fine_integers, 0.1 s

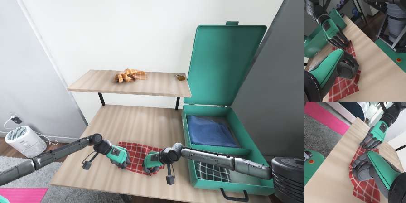R 338 43 13, -3 2 -100, 6 100 1, 0, tips 16 44 121, 20 57 124, 4 58 123, -12 56 122, -28 59 110. L 345 205 13, -4 0 -100, 3 100 -1, 0, tips 15 -47 119, 20 -55 123, 4 -57 123, -13 -56 121, -28 -59 109. Base. Head 6 37. Camera 96 9 676, 77 8 -63, 11 -99 0
33813,4322,1313,-956,-31046,-240,0,1610,4372,12079,2049,5700,12373,375,5831,12349,-1232,5634,12164,-2774,5853,10962,34461,20454,1275,-524,-31019,83,0,1532,-4727,11927,2036,-5520,12329,372,-5714,12300,-1252,-5647,12119,-2752,-5859,10911,0,0,0,1069,6527

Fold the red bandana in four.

33803,4414,985,-953,-31016,-142,0,1832,6042,11267,2009,4496,11975,395,5411,12227,-1234,5498,12161,-2773,5713,10962,34481,20265,947,-512,-30981,23,0,1832,-6127,11327,2036,-4420,11929,472,-5214,12200,-1252,-5447,12119,-2753,-5659,10911,6,6,0,1084,6553
